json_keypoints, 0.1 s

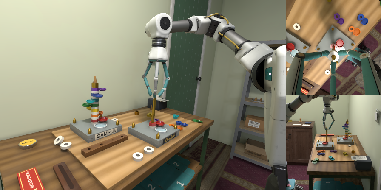R 467 -59 198, 0 0 -100, -100 0 0, 29, tips 0 -20 199, 18 11 199, -19 11 199. Base. Camera 153 497 310, 55 -81 -18, -82 -57 7
{"arm": {"points": [466.7, -58.3, 317.8, 491.2, -58.8, 197.8, 442.2, -58.6, 197.8], "thumb": [0.0, -20.2, 198.9], "index": [17.5, 10.9, 198.6], "middle": [-19.4, 10.5, 199.3]}, "base": [0.0, 0.0, 0.000]}

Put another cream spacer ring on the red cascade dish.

{"arm": {"points": [466.6, -57.8, 265.1, 483.8, -58.2, 145.1, 449.3, -58.1, 145.1], "thumb": [0.0, -10.8, 196.3], "index": [5.4, 4.9, 194.6], "middle": [-4.8, 2.9, 194.3]}}
